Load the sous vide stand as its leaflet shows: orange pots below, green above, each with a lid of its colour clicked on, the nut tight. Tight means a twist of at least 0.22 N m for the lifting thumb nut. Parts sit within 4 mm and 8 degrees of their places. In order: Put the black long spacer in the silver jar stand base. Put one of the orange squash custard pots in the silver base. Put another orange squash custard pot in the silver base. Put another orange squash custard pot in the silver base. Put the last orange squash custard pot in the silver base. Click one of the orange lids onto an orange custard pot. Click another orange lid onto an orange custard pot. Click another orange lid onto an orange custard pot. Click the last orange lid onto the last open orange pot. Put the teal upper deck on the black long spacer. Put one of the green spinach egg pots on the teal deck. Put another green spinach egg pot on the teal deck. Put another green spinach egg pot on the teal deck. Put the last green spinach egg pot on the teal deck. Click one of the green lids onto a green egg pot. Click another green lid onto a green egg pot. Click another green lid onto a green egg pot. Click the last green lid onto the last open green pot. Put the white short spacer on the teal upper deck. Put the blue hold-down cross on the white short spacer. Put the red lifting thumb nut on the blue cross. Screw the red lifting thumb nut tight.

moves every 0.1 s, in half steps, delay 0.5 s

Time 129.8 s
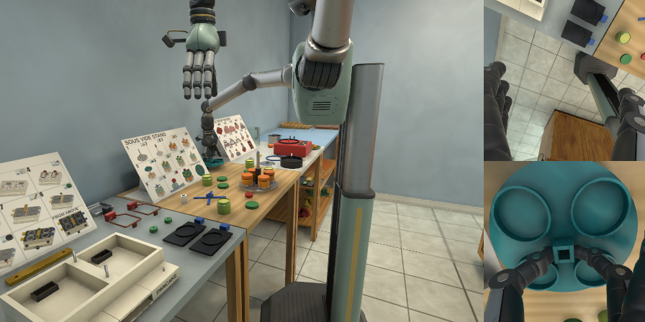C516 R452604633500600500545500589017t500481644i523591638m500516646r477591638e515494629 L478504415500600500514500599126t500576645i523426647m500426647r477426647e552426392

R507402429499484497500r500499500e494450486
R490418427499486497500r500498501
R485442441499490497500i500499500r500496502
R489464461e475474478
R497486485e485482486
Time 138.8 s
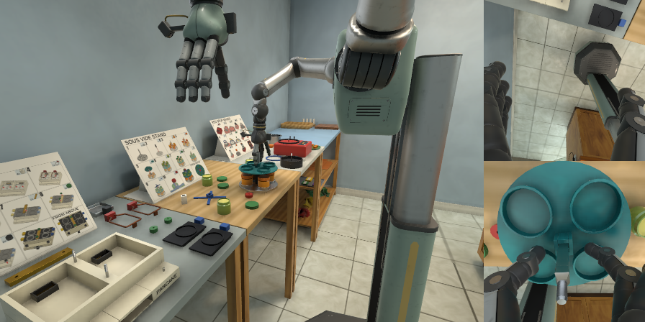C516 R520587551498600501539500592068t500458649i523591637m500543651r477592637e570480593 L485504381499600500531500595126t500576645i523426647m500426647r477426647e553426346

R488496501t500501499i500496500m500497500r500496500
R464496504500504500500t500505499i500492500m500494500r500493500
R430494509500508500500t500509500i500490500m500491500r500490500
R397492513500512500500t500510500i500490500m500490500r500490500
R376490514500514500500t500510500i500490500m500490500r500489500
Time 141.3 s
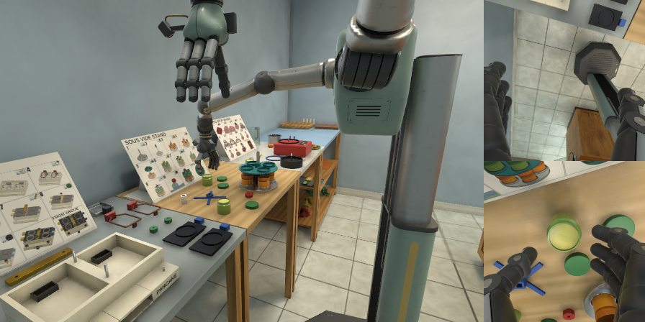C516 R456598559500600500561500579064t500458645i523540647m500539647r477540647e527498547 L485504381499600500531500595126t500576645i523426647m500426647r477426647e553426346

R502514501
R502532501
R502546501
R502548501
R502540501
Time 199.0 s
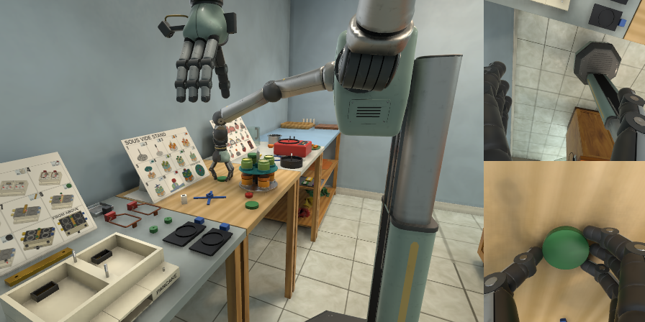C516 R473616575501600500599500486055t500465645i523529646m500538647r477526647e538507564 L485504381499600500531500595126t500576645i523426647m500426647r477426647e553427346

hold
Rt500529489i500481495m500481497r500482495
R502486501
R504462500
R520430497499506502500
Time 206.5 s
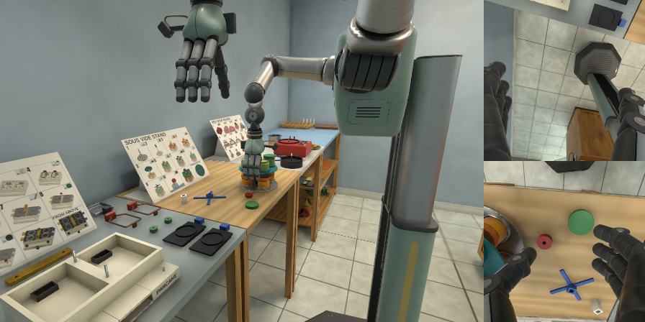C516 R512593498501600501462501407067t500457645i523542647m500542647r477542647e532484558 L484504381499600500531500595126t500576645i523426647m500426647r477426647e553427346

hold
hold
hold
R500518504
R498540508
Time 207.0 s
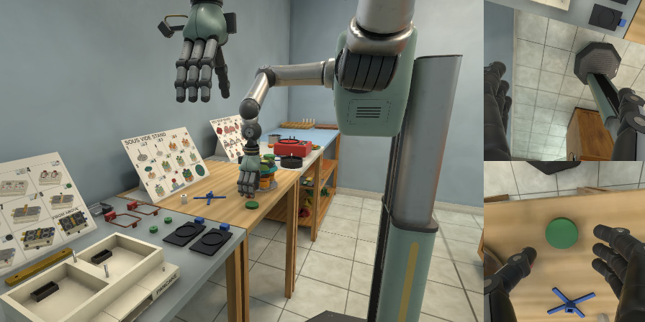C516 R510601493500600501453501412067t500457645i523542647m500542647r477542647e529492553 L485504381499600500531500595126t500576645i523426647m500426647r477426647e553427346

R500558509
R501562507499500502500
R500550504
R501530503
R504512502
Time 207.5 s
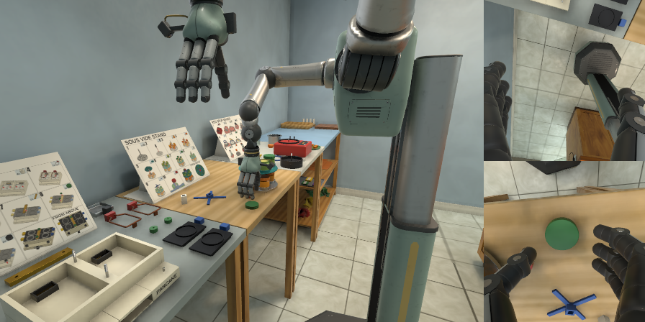C516 R509606493500600501453501412067t500457645i523542647m500542647r477542647e529495553 L485504381499600500531500595126t500576645i523426647m500426647r477426647e553427346

hold
hold
hold
Rt500504500i500496500m500496500r500496500
Rt500505500i500495500m500495500r500495500
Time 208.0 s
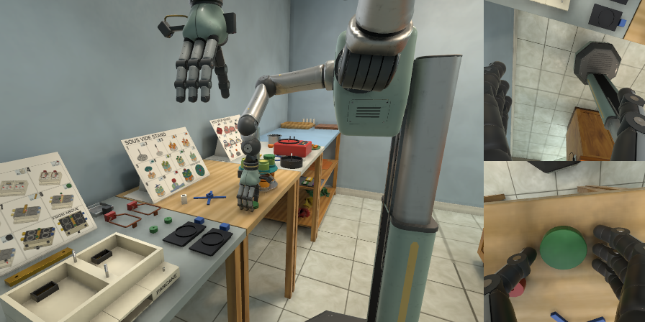C516 R509616494500600500453500412067t500457645i523541646m500541646r477541646e529502552 L485504381499600500531500595126t500576645i523426647m500426647r477426647e553427346

Rr500495500
Rt500505500i500495500m500495500r500495500
Rt500505500i500495500m500495500r500495500
Rt500505500i500495500m500495500r500495500
Rt500505500i500495500m500495500r500495500
R502504501t500505500i500495500m500495500r500495500
Rt500505500i500495500m500495500r500495500
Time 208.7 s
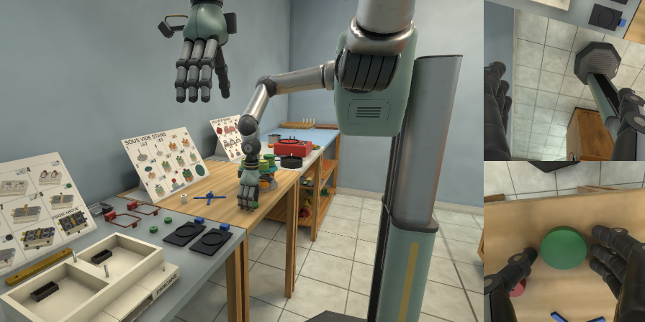C516 R509616494500600500453500412062t500459645i523539646m500538646r477537646e529502552 L485504381499600500531500595126t500576645i523426647m500426647r477426647e553427346

Rt500505500i500495500m500495500r500495500
Rt500501500i500495500m500500501r500495500
Ri500495500m500501500r500495500
Ri500495500r500495500
Ri500495500r500495500
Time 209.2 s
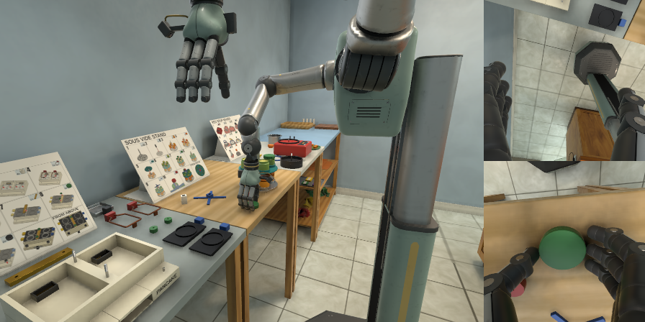C516 R509616494500600500453500412054t500461645i523534646m500533647r477531647e529502551 L485504381499600500531500595126t500576645i523426647m500426647r477426647e553427346

Ri500495500r500495500
Ri500495500r500495500
Ri500495500r500495500
Ri500495500r500499500
R504504505t500501500i500495500
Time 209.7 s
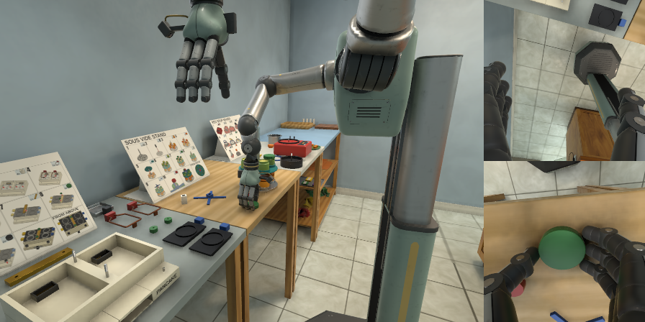C516 R509616494500600500453500412054t500461645i523528646m500533647r477524647e529502551 L485504381499600500531500595126t500576645i523426647m500426647r477426647e553427346

Rt500507499i500498499m500497499r500497499
Rt500519496i500492497m500491498r500490497
Rt500530492i500486496m500485497r500485495
Rt500532490i500484495m500485497r500484494
Ri500483495m500484496r500484494
R502490501t500531490m500483496
R504468502t500531491r500484495e500478504
R502436501e500454509
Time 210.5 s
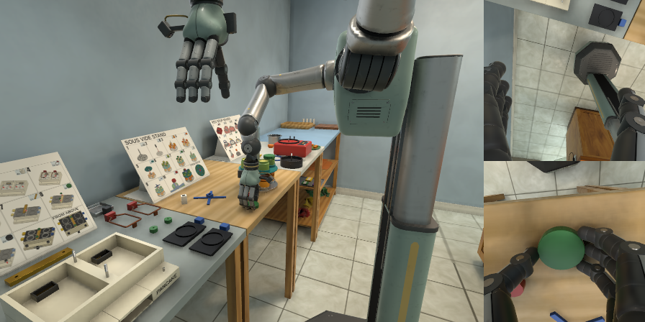C516 R509616494500600500453500412051t500462644i523523646m500531646r477520646e529502552 L485504381499600500531500595126t500576645i523426647m500426647r477426647e553427346

R504404500e501434512
R508390511500502500500e511428526
R514388530500508500500e525428540
R522402554501518498500e540436558
R531420581501526498500e557452574
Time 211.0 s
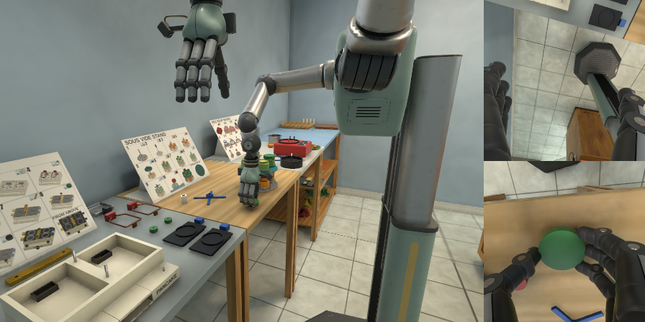C516 R509609494500600500453500412049t500464644i523523646m500531646r477519646e529497553 L484504381500600500531500595126t500576645i523426647m500426647r477426647e553427346

R536438601498532499500e575460585
R541458608498534499500
R541466608501534498500
R539470605501532498500e590476566
R534476587500528500500e581468548
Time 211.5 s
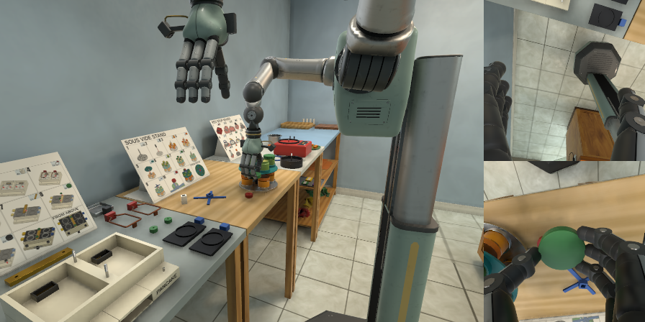C516 R513582505499600500442500418049t500464644i523523646m500531646r477519646e538480566 L485504381500600501531500595126t500576645i523426647m500426647r477426647e553427346

R527482565500522500500
R516488539501512498500
R507494517
R501498503503502499500
hold
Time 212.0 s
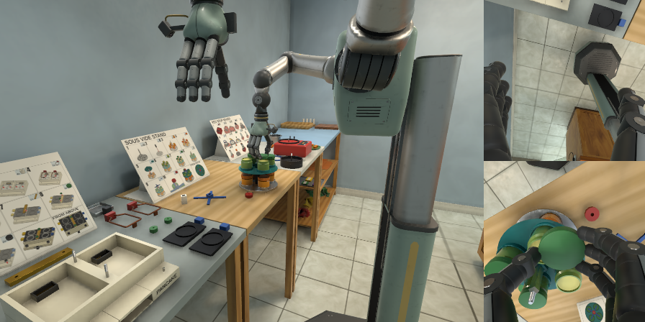C516 R523573533499600499421499439049t500464644i523523646m500531646r477519646e563472587 L485504381499600500531500595126t500576645i523426647m500426647r477426647e553427346

hold
R501510498
R499524497
R499534497
R498534499499500502500
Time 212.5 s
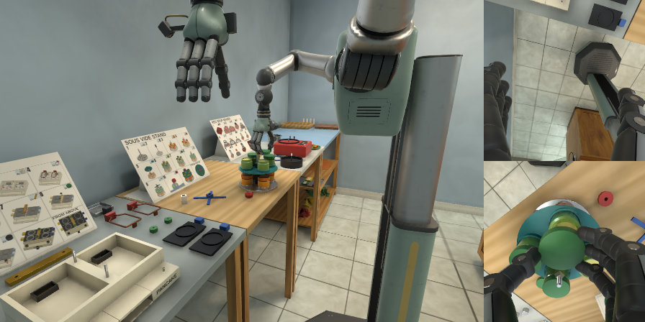C516 R525572538500600500417500444049t500464644i523523646m500531646r477519646e568472589 L485504381500600500531500595126t500576645i523426647m500426647r477426647e553427346

R500528500
R503520499
R503516499
R502514501
R502512501
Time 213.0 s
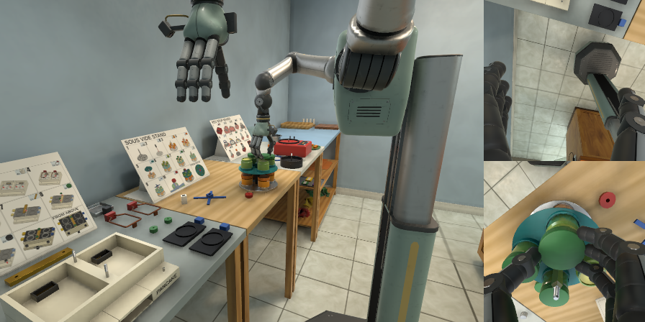C516 R524578537500600500417500444049t500464644i523523646m500531646r477519646e565476589 L485504381499600500531500595126t500576645i523426647m500426647r477426647e553427346

R502514501
R501516503
R501518503
R503518504
hold
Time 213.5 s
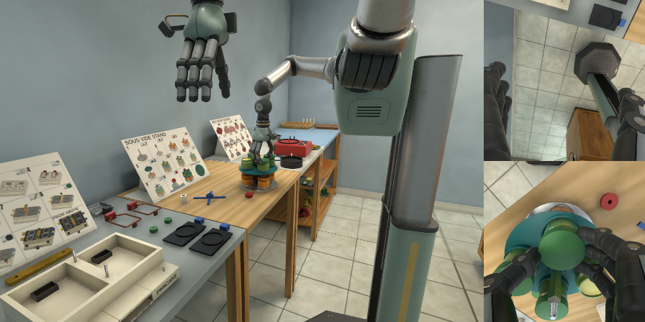C516 R524582537499600500417500444049t500464644i523523646m500531646r477519646e564478589 L485504381499600500531500595126t500576645i523426647m500426647r477426647e553427346

R503504504e497496496
R504494505
R505494503
hold
hold
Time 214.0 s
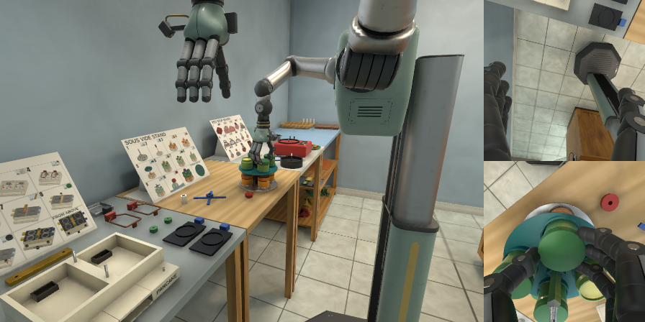C516 R524583537499600500417500444049t500464644i523523646m500530646r477519646e564479589 L485504381499600500531500595126t500576645i523426647m500426647r477426647e553427346

hold
hold
hold
Rt500528492i500485496m500485497r500485495
Rt500513498i500493499m500493499r500493498
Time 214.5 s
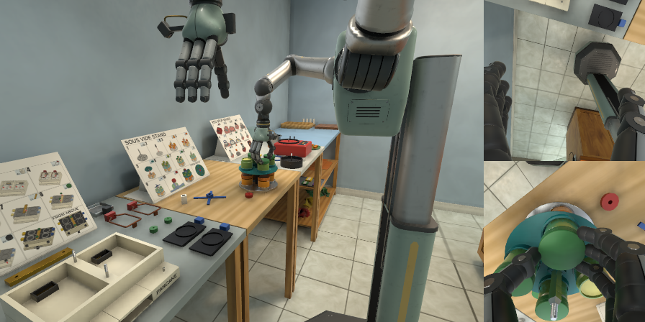C516 R524582537499600500417500444049t500464644i523523646m500531646r477519646e565477589 L485504381500600500531500595126t500576645i523426647m500426647r477426647e553427346

Rt500499500i500499500m500500501r500500501
Ri500501500m500501500r500501500
R502500501
Rt500500499i500501499m500501499r500501499
Rt500499500i500502500m500502500r500502500
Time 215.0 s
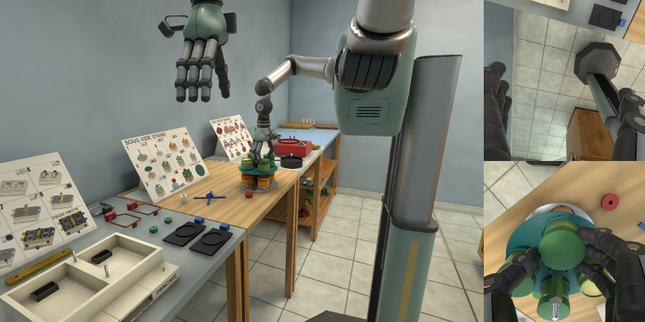C516 R524582537500600500417500444050t500463644i523524647m500531646r477519646e565477589 L485504381499600500531500595126t500576645i523426647m500426647r477426647e553427346

Rt500495500i500507500m500506500r500507500
Rt500491500i500516500m500509500r500516500
Rt500490500i500517500m500508500r500520499
Rt500495501i500511500m500505500r500516500
Rt500499500r500508500
Rt500502500
R503482499t500503500
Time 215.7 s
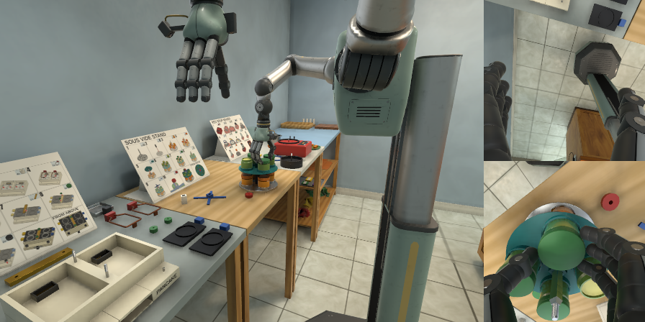C516 R524582537500600500417500444062t500458644i523531646m500537646r477527647e564477589 L485504381499600500531500595126t500576645i523426647m500426647r477426647e553427346

R505458498500498500500t500503500
R502444519500476500500t500503500
R494440551502448501500
R488444572502432501500e549468514
R487450579501426498500
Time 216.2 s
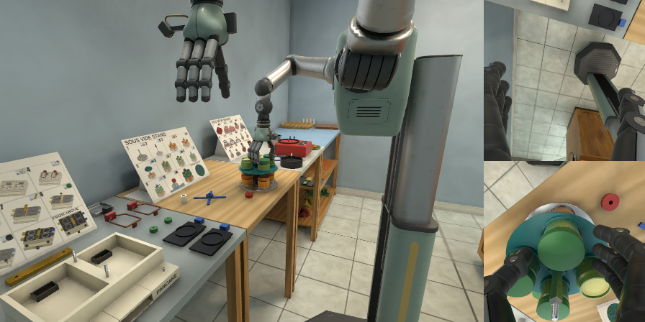C516 R524581537500600500417500444070t500454644i523541646m500541646r477541646e565477589 L485504381500600500531500595126t500576645i523426647m500426647r477426647e553427346

R485458582501422498500
R483468581502422501500
R483482581502422501500
R486498580503422499500e513498505
R484518580502424501500e504502502
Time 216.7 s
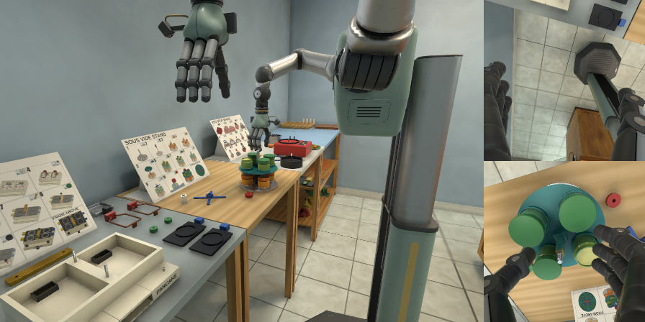C516 R522566550499600500452500412068t500456644i523541646m500541646r477541646e576469593 L485504381499600500531500595126t500576645i523426647m500426647r477426647e553427346

R483534581502422501500e497508501
R484552580502424501500e488516501
R484564575504428502500e485532503
R485574573504428502500e482546504
R488582572502430501500e482556504
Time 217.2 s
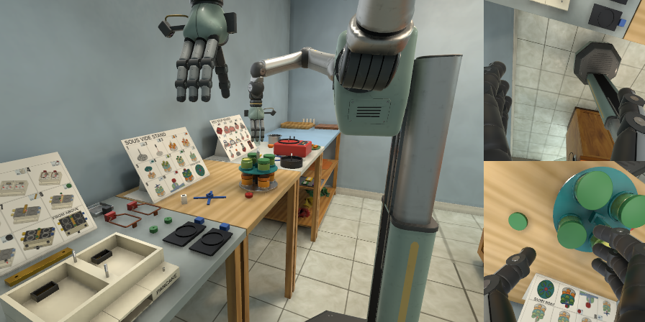C516 R517563572500600499522499402068t500456644i523541646m500541646r477541646e583469595 L485504381499600500531500595126t500576645i523426647m500426647r477426647e553427346

R488582563502438501500e475562501
R489586557502442501500e469556495
R492578543501456503500e472550493
R496564525501474503500e481542497
R498536508501488503500
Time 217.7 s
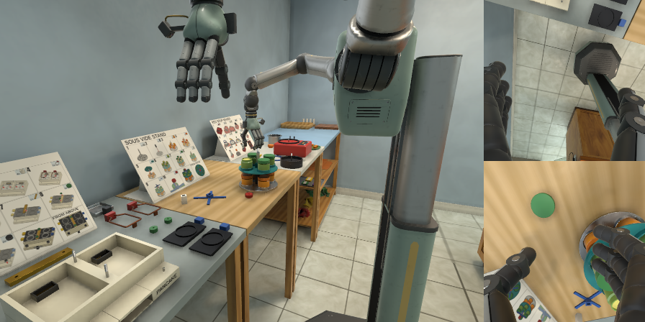C516 R512582594500600499579499439068t500456644i523541646m500541646r477541646e579478596 L485504381499600500531500595126t500576645i523426647m500426647r477426647e553427346

hold
R502500496502500501500
hold
hold
hold
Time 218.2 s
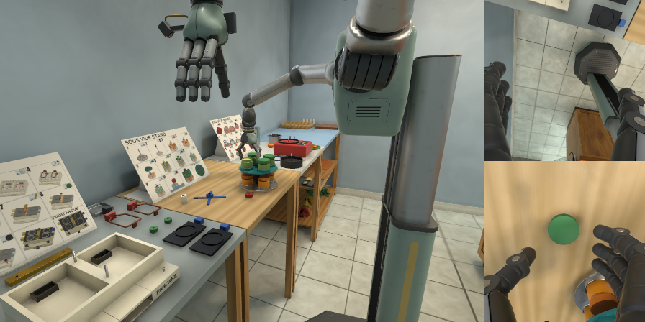C516 R510600604500600499595500469068t500456644i523541646m500541646r477541646e574490595 L485504382499600500531500595126t500576645i523426647m500426647r477426647e553426346

R501520498
R500542496
R500558496
R500562496
R502552496
R503530499
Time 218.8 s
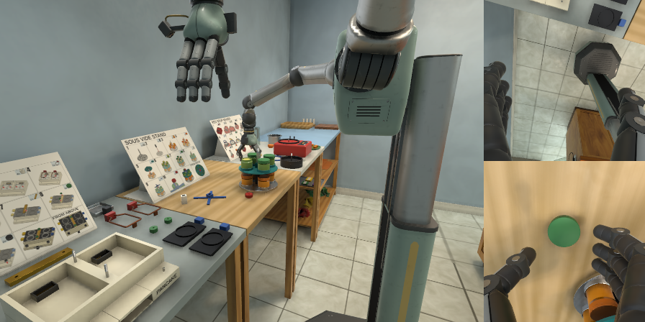C516 R510601604500600500595500469068t500456644i523541646m500541646r477541646e573491594 L485504381499600500531500595126t500576645i523426647m500426647r477426647e553427346

R503512499
hold
hold
R503504499i500500501
Rt500502501i500498501m500498501r500498501
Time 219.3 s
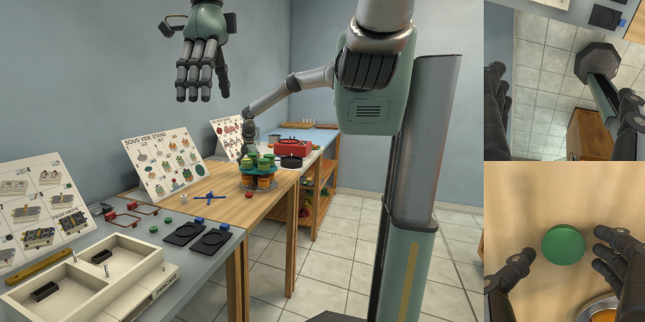C516 R510616603500600500595500469068t500456644i523541646m500541646r477541646e569499592 L485504381499600500531500595126t500576645i523426647m500426647r477426647e553427346

Rt500505500i500495500m500495500r500495500
Ri500495500
Rt500505500i500495500m500495500r500495500
Rt500505500i500495500m500495500r500495500
Rt500505500m500495500r500495500
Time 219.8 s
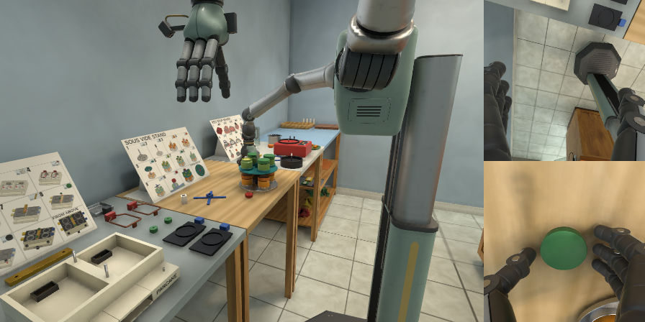C516 R510616603500600500595500469068t500456644i523542646m500542646r477542646e568499592 L485504381499600500531500595126t500576645i523426647m500426647r477426647e553427346

Rt500505500i500495500m500495500r500495500
Rt500505500i500495500m500495500r500495500
Rt500501500r500495500
Rt500499500i500495500m500500501r500495500
Ri500495500r500495500
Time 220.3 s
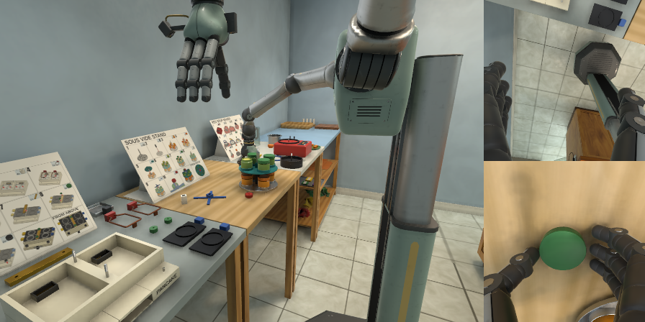C516 R510616603501600500595499469057t500462645i523539646m500537646r477538646e568499592 L485504381499600500531500595126t500576645i523426647m500426647r477426647e553427346

Rr500495500
Ri500495500r500495500
Ri500496500r500495500
Ri500495500r500495500
Ri500496500r500495500
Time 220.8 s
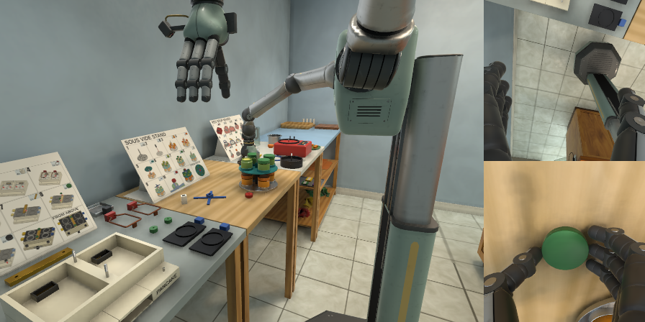C516 R510616603501600500595499469055t500464645i523534646m500537647r477532646e568499592 L485504381499600500531500595126t500576645i523426647m500426647r477426647e553427346

Ri500496500r500495500
Ri500496500r500495500
Ri500496500r500501500
Rt500506500i500498500m500497500r500498500
Rt500518496i500493498m500491499r500492498
